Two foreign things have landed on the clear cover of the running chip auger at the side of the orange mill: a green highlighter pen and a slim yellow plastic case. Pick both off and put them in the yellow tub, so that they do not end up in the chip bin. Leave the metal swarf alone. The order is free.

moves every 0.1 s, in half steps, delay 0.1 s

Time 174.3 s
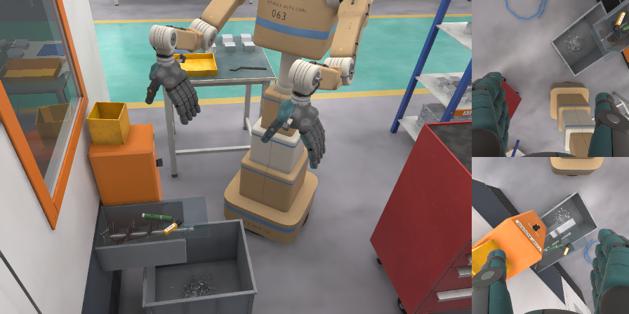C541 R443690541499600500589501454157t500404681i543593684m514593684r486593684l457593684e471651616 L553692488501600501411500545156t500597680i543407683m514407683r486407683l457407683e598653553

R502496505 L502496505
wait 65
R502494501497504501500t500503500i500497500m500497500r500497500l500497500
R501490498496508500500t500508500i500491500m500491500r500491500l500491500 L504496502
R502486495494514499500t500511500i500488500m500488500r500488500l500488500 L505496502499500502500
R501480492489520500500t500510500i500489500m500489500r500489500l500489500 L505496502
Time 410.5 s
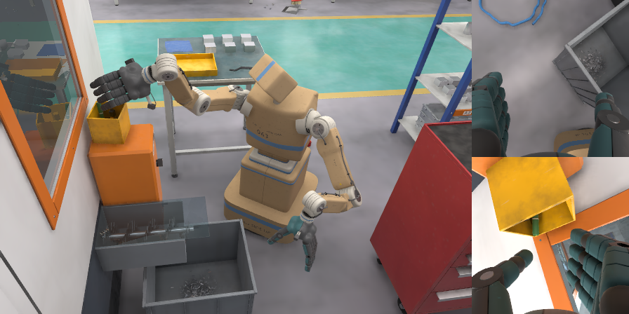C541 R388680547413548508470461413075t500449681i543550684m514550684r486550684l457550684e465711590 L573835484477595479412489547156t500597680i543407683m514407683r486407683l457407683e643812545

R526454501468498503500
R525456502468500503500
R525458502468500503500
R522464501472498503500t500499500
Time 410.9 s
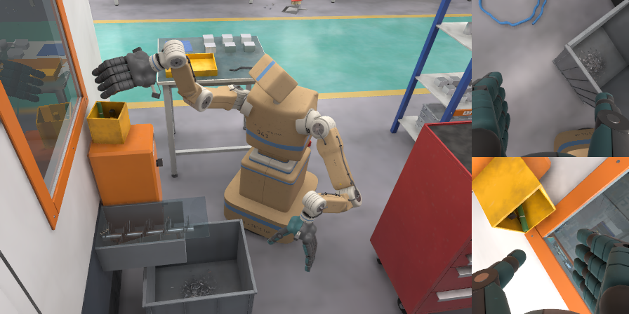C541 R394670545411546496472439426089t500441680i543556684m514556684r486556684l457556684e467708591 L573835484477595479412489547156t500597680i543407683m514407683r486407683l457407683e643812545

R518468504477498503500
R514474504480500500500
R511478505485500500500
R509484504489500500500
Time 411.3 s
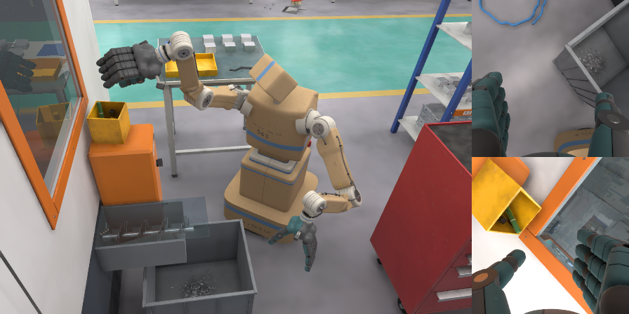C541 R398663545411544488473427437090t500441680i543556684m514556684r486556684l457556684e468706591 L573835484477595479412489547156t500597680i543407683m514407683r486407683l457407683e643812545

R505490504493500501500
hold
hold
hold
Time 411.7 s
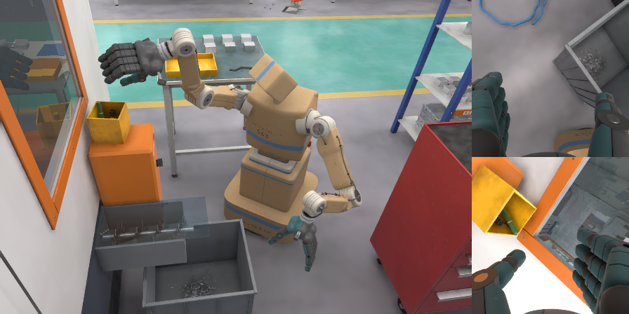C541 R399662545411542486474424440090t500441680i543556684m514556684r486556684l457556684e468706591 L573835484477595479412489547156t500597680i543407683m514407683r486407683l457407683e643812545

hold
hold
hold
hold
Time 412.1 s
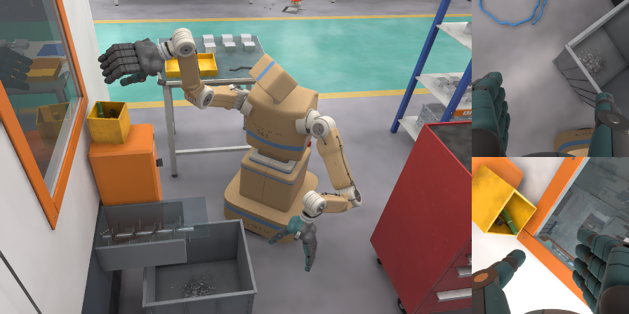C541 R399662545411542486474424440090t500441680i543556684m514556684r486556684l457556684e468706591 L573835484477595479412489547156t500597680i543407683m514407683r486407683l457407683e643812545

hold
hold
hold
hold
